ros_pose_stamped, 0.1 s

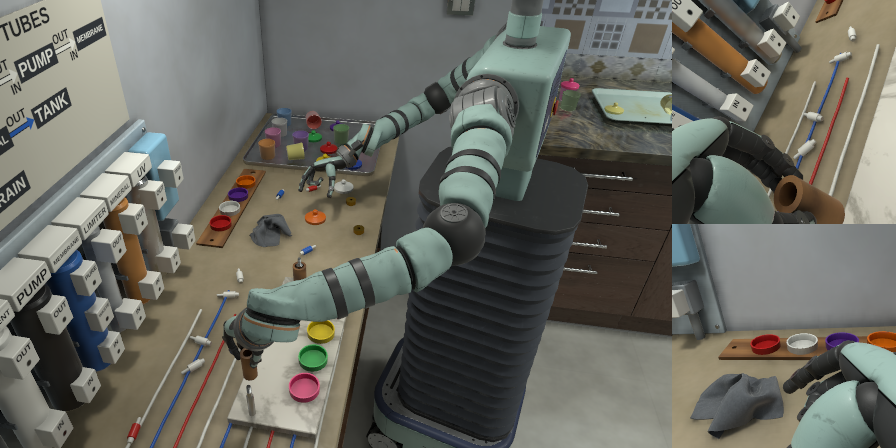R 433 112 951, -8 78 -62, 100 10 0, 47, tips 13 -2 104, 13 80 105, 5 37 62. L 243 714 1022, 0 -1 -100, -96 27 0, 18, tips 12 -24 104, 20 -55 105, 6 -54 105. Base. Camera -149 1184 1727, 35 -73 -59, -90 -44 0
right_pose: {position: {x: 0.4331, y: 0.1122, z: 0.9510}, orientation: {x: -0.604, y: -0.666, z: -0.294, w: 0.324}}
right_gripper: {position: 0.0474}
right_thumb: {thumb_x: 0.0128, thumb_y: -0.0016, thumb_z: 0.1045}
right_index: {index_x: 0.0127, index_y: 0.0801, index_z: 0.1051}
right_middle: {middle_x: 0.0053, middle_y: 0.0368, middle_z: 0.0620}
left_pose: {position: {x: 0.2433, y: 0.7142, z: 1.0217}, orientation: {x: 0.603, y: -0.798, z: 0.002, w: 0.004}}
left_gripper: {position: 0.0183}
left_thumb: {thumb_x: 0.0120, thumb_y: -0.0239, thumb_z: 0.1041}
left_index: {index_x: 0.0200, index_y: -0.0554, index_z: 0.1050}
left_middle: {middle_x: 0.0056, middle_y: -0.0543, middle_z: 0.1045}
base: {forward: 0.0000, left: 0.0000, turn_left: 0.000}

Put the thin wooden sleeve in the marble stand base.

right_pose: {position: {x: 0.4331, y: 0.1118, z: 0.9510}, orientation: {x: -0.604, y: -0.666, z: -0.295, w: 0.324}}
right_gripper: {position: 0.0476}
right_thumb: {thumb_x: 0.0131, thumb_y: -0.0014, thumb_z: 0.1045}
right_index: {index_x: 0.0123, index_y: 0.0807, index_z: 0.1051}
right_middle: {middle_x: 0.0053, middle_y: 0.0370, middle_z: 0.0617}
left_pose: {position: {x: 0.2447, y: 0.7226, z: 1.0155}, orientation: {x: 0.610, y: -0.793, z: -0.002, w: -0.001}}
left_gripper: {position: 0.0034}
left_thumb: {thumb_x: 0.0132, thumb_y: -0.0355, thumb_z: 0.1012}
left_index: {index_x: 0.0189, index_y: -0.0487, index_z: 0.1030}
left_middle: {middle_x: 0.0056, middle_y: -0.0498, middle_z: 0.1030}
